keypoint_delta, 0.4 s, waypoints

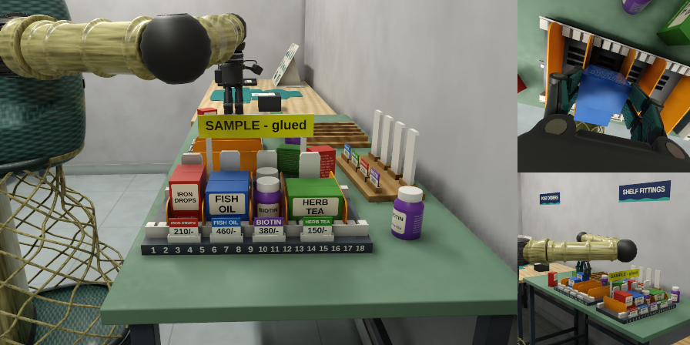R -72 256 1215, 1 100 -1, 2 -1 -100, 75. Base. Camera 384, 0 33 94, 100 1 0

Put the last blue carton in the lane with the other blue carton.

R493529499501501496501501505
